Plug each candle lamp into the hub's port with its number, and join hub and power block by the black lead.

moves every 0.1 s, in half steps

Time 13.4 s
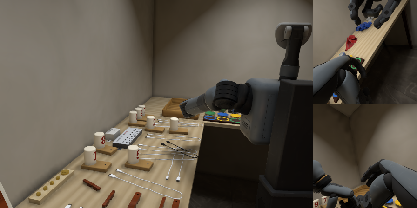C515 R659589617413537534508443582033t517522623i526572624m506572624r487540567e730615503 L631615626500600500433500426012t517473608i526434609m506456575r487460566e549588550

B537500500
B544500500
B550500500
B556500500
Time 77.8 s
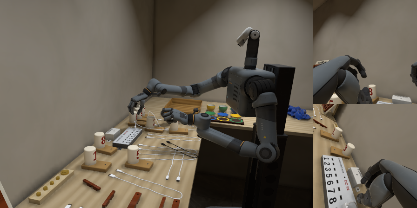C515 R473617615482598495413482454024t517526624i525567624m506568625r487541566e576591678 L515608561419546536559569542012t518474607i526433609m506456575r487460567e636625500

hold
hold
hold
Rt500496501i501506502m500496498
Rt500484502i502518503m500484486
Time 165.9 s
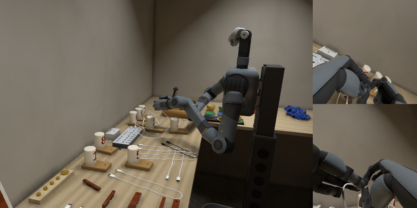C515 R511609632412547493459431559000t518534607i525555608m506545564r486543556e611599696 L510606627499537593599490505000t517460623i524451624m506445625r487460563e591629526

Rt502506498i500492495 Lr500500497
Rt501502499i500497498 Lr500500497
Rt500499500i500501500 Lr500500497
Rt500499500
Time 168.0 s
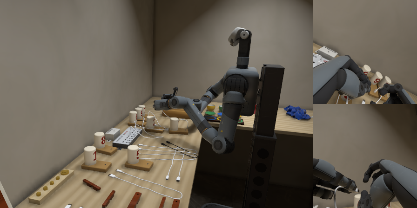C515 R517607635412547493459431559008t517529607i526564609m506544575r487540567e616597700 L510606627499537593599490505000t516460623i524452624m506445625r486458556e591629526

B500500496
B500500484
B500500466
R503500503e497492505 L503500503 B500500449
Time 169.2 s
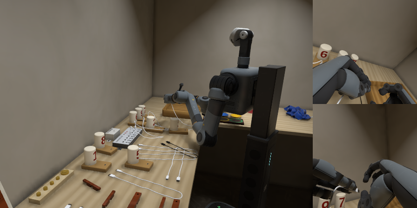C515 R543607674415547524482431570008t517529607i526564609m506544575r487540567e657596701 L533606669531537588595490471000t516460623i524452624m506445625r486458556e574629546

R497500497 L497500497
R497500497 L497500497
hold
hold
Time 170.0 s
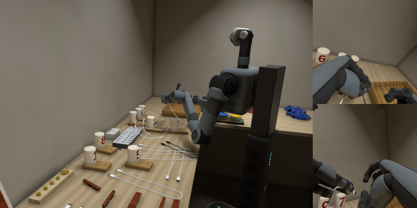C515 R543607674415547523481431570008t517529607i526564609m506544575r487540567e657596701 L528609672532546583594494467000t516460623i524452624m506445625r486458556e567627548

R510502518 L448520544469516525500
R512502518 L450520544464518531500
R514502517 L452518543460520533500
R514502517 L453518545461520535500
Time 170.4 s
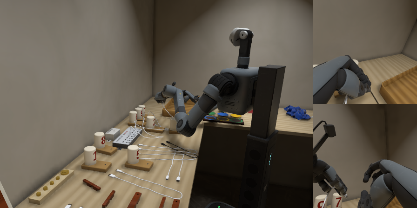C515 R545607678415547524482431570008t517529607i526564609m506544575r487540567e662594702 L516614681528573562589504454000t516460623i524452624m506445625r486458556e547618558

R515502519 L453518545461520535500
R513502522 L455518545459520536500
R513502520e514482507 L455518545459520536500
R512502516 L455522545460520533500
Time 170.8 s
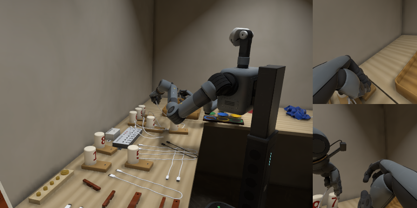C515 R548608682415547524482431570008t517529607i526564609m506544575r487540567e666591704 L507618689516592536580510440000t516460623i524452624m506445625r486458556e534605572

R511502514 L455524545462520533500
R511502514 L456528543466518530500
R509500512 L462536539471516525500
R504500507 L472546531478512521500
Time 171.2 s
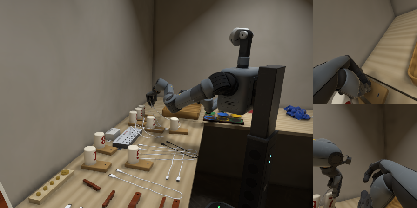C515 R550608685415547524482431570008t517529607i526564609m506544575r487540567e669588704 L496626698496600507568508427000t516460623i524452624m506445625r486458556e531593587

L482554520485508516500
R500500500 L492554510
L497546503
L502528498
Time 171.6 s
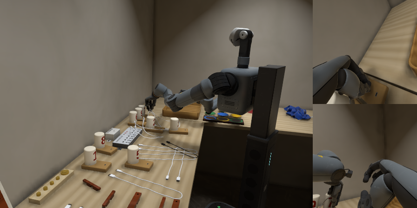C515 R550608686415547524482431570008t517529607i526564609m506544575r487540567e669588704 L494636700492600503565507425000t516460623i524452624m506445625r486458556e534593592

L502510500
hold
hold
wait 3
L502498500
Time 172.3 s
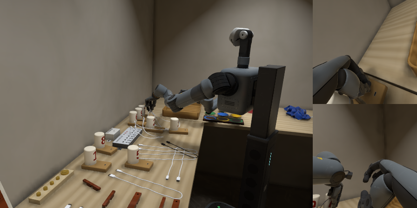C515 R550608686415547524482431570008t517529607i526564609m506544575r487540567e669588704 L494637700492600503565508425000t516460623i524452624m506445625r486458556e535593592

hold
hold
hold
L503504497500502502500e494500491
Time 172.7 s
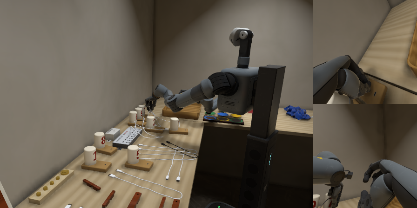C515 R550608686415547524482431570008t517529607i526564609m506544575r487540567e669588704 L494637700491600503565508425000t516460623i524452624m506445625r486458556e535593592

L507508494503504503500
L509510494505506505500
L511512493505506503500
L507512496
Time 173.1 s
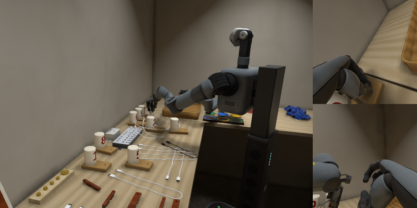C515 R550608686415547524482431570008t517529607i526564609m506544575r487540567e669588704 L496639699489599506562512423000t516460623i524452624m506445625r486458556e534595588

L502512500
L500512500
L500512498
L500512498500500502500
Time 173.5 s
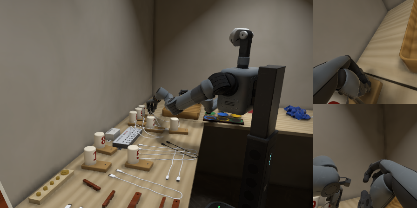C515 R550608686415547524482431570008t517529607i526564609m506544575r487540567e669588704 L496641699489599507562512423000t516460623i524452624m506445625r486458556e534596588

L500512498
L499512496
hold
hold
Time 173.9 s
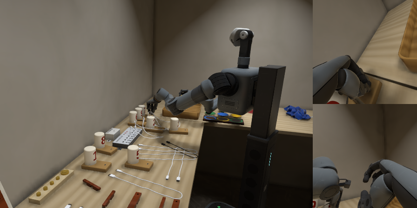C515 R550608686415546524482431570008t517529607i526564609m506544575r487540567e669588704 L496642699488599507562513422000t516460623i524452624m506445625r486458556e535597587

hold
L497516497t505467483i499516492m500516491r500499500
L495522497t505466482i499517492m500517491
L495526495i499518491m500518490
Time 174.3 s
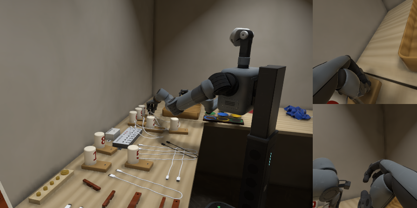C515 R551608685415546524482431570008t517529607i526564609m506544575r487540567e669588704 L496643699487599507562514422000t516460623i524452624m506445625r486457556e535597588

L495528495
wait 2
L495524495
hold
L495522495
L498510498
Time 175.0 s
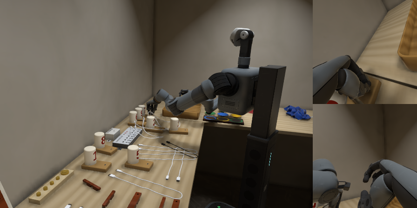C515 R551608685415546524482431570008t517529607i526564609m506544575r487540567e669588704 L496643699487599507562514422000t516459623i524452624m506445625r486457556e535597588

L498500500t504474488i499514494m500514493
L498498500t501491497i500505498m500505498
Lt500501500i500499500m500499500
hold
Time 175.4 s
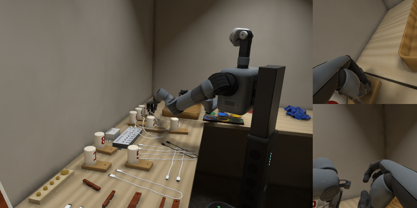C515 R550608686415547524482431570008t517529607i526564609m506544575r487540567e669588704 L496643699488599507562513423000t517462624i524450625m506444625r486457556e535597588

Lt500501500i500498500m500498500
Lt500501500i500498500m500498500
Lt500505500i501493500m500495500r500501502
Lt500511499i501488500m500490499r500501505
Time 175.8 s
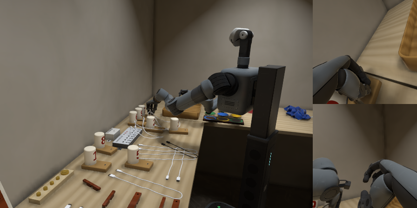C515 R550608686415547524482431570008t517529607i526564609m506544575r487540567e669588704 L496643699488599506562513423006t517465624i524446624m506440625r486457558e535597588

Lt500511499i501488500m500493499r500501505
Lt500505500m500498500r500501505
L502498500r500501505
L502484500r500501504
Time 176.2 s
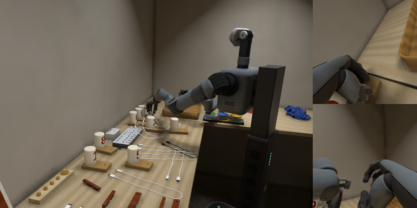C515 R550608686415547524482431570008t517529607i526564609m506544575r487540567e669588704 L496642699488599506562513423020t517472623i525436625m506435625r487459564e535597588

L500468500t500502500i500497500m500497500r500501503
L500446500t500502500m500497500
L500434500
L500454500i500499500
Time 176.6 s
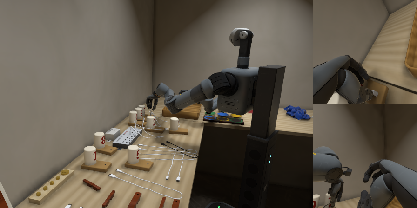C515 R550608686415547524482431570008t517529607i526564609m506544575r487540567e669588704 L496631699488599507562513423024t517474623i525433625m506433625r487460566e533594587

L500484500
hold
hold
R482508492503500487500t500496500i500503500 L500484500t500503500i500497500m500497500e492488500
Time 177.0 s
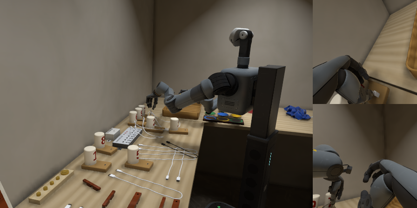C515 R550609686415548524481431570008t517529607i526564609m506544575r487540567e669588704 L496630699488599506562512423025t517474623i525433625m506432625r487460566e532594588

R465516481508500474500 L500464498t500505500i500495500m500495500
R456518477510500463500 L498452492502500498500t500504500m500496500
R454520477511500457500e437504502 L498450482505502497500
R454518477511498450500e427496502 L498448464513502495500
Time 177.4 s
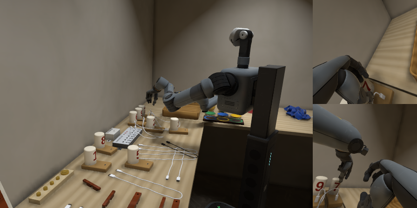C515 R541614681432568528461435565013t517525607i526567609m506544575r487540567e658591704 L496619697489599510561514422034t517478623i526428625m506428625r487460566e529591585

R454518476513498446500e420494497 L497456448521502491500
R454518476513500446500e412492493 L494462436524504488500
R454518477513498446500 L494466428528504488500
R459518480511490448500 L494472426530504487500
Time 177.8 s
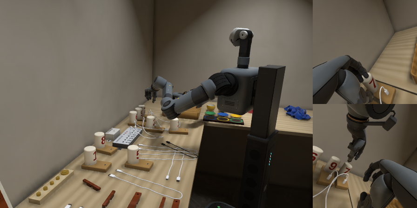C515 R532619676463587533435450558014t517525607i526567609m506544575r487540567e640589703 L495611683498596529561524425034t517478623i526428625m506428625r487460566e526596567

R461516482506480452500 L496474425533506484500
R462516486498472455500 L496474425535506484500
R462516486495466458500 L496474425535506484500
R464518484493462459500 L496474427535506484500
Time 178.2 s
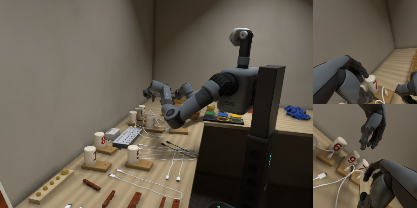C515 R524623672487595528412476540014t517525607i526567609m506544575r487540567e629583702 L494605668510584553561537430034t517478623i526428625m506428625r487460566e530602545

R462518484493460461500e458458497 L494476428537506483500
R462518486493460461500 L494478428537506483500
R462518484492460463500 L494476428535504484500
R464518484489456478500 L494476426536506486500
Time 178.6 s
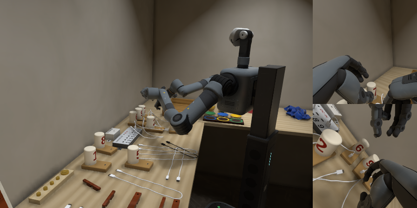C515 R517628668507597521401505511014t517525607i526567609m506544575r487540567e619575700 L494599652521565573564548440034t517478623i526428625m506428625r487460566e537602526

R465520483484450493500 L494478428534506486500
R466522485482446500500 L495478433528504488500e515452429
R464524485482446502500 L497478439524504488500e534498458
R462528486484450502500 L496480446522504489500
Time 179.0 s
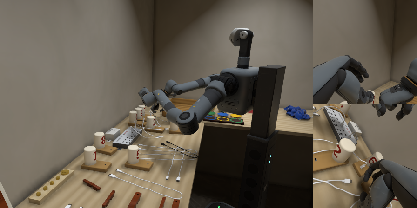C515 R509633664502599511404505471014t517525607i526567609m506544575r487540567e616574698 L493594638527546584566554449034t517478623i526428625m506428625r487460566e542595511

R462530484486454501500 L497482449518504490500
R464530485486458501500 L498484455513504493500
R468532487488464501500 L498486464509502496500
R481542490492476502500 L500492480
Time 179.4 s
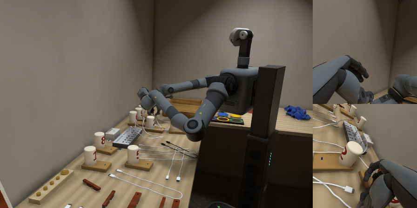C515 R501639661500600501417500445014t517525607i526567609m506544575r487540567e608575691 L492590629530537588568556453034t517478623i526428625m506428625r487460566e551603510

R491546496496488501500 L501498496502502500500
R498532500 L502500502
R500510500
hold
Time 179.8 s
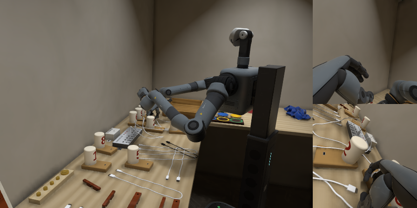C515 R500645660500600500418500442014t517525607i526567609m506544575r487540567e606579687 L492590629531537588568556452034t517478623i526428625m506428625r487460566e552604511

hold
hold
hold
L500500502
L500500502
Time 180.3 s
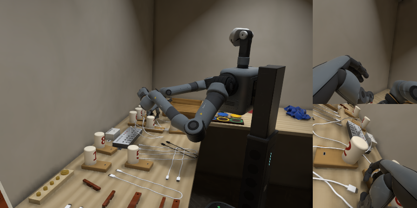C515 R500645660500600500418500442014t517525607i526567609m506544575r487540567e606579687 L492590629531537588568556452034t517478623i526428625m506428625r487460566e552604511

hold
hold
R501516496
R504532491500502500500
R506538488
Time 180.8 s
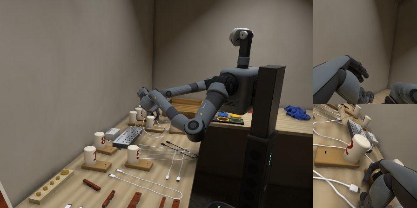C515 R501648659500600500418500443014t517525607i526567609m506544575r487540567e606580687 L492590630531537588568556452034t517478623i526428625m506428625r487460566e552604511

R504534491502502500500
R501528496
R500522498500502500500
R502512500
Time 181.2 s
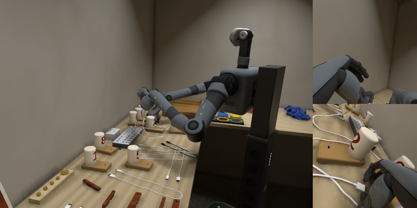C515 R501655658500600500417500444014t517525607i526567609m506544575r487540567e605583684 L492590629531537588568556452034t517478623i526428625m506428625r487460566e552604511

hold
hold
hold
R500500500
R500502500
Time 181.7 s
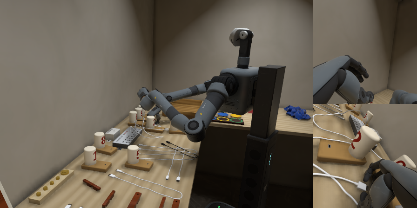C515 R501655658500600500417500444014t517525607i526567609m506544575r487540567e606583685 L492590629531537588568556452034t517478623i526428625m506428625r487460566e552604511

R500504500
R500506500
Rt500502500i500497500
Rt500505500i500496500
